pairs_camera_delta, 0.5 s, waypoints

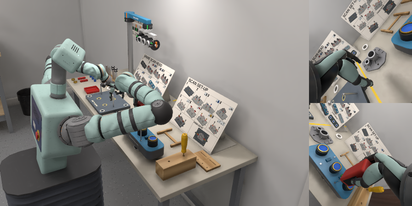R -65 33 1434, -2 90 45, 76 -28 59, 35, tips 12 15 104, 19 62 105, 4 63 105. L -224 -31 1759, -2 89 46, -91 18 -38, 40, tips 13 -3 105, 13 -75 105, 6 -37 62. Base. Camera 1746, 1 -89 -46

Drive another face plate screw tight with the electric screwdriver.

R: position x=-2 y=+2 z=+3 rotation rx=-0.2 ry=+0.9 rz=+0.6 grip=-15 thumb thumb_x=+7 thumb_y=+47 thumb_z=-23 index index_x=-3 index_y=-31 index_z=-12 middle middle_x=+0 middle_y=-18 middle_z=-6 | L: position x=+0 y=+0 z=+0 rotation rx=+0.0 ry=+0.0 rz=+0.0 grip=-1 thumb thumb_x=+0 thumb_y=-1 thumb_z=+0 index index_x=+0 index_y=+0 index_z=+0 middle middle_x=+0 middle_y=+0 middle_z=+0 | base forward=+0 left=+0 turn_left=+0.0
